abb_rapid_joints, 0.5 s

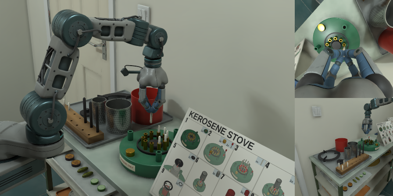R joints 67 -51 17 92 -1 72 -13, 498 -264 190, -1 1 -100, 100 -6 -1, 3, tips 0 -10 157, 11 0 157, 0 12 157, -11 0 158. Torso joints 577. Camera -439 -1031 752, 70 59 -40, 65 -76 2
MoveAbsJ [67.3,-50.7,16.5,92.3,-0.6,71.6,-12.5], vmax, fine, tool0;
g_MoveTo 2.9;
Set_thumb [0.0,-9.9,156.6];
Set_index [10.6,0.0,157.2];
Set_middle [0.0,12.0,156.6];
Set_ring [-10.8,0.0,157.5];
Set_torso [576.9];

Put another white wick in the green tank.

MoveAbsJ [67.5,-51.1,17.8,94.2,0.4,67.9,-13.2], vmax, fine, tool0;
g_MoveTo 0.0;
Set_thumb [0.0,-1.7,152.4];
Set_index [-4.2,0.0,148.6];
Set_middle [0.0,-1.7,148.6];
Set_ring [4.7,0.0,148.6];
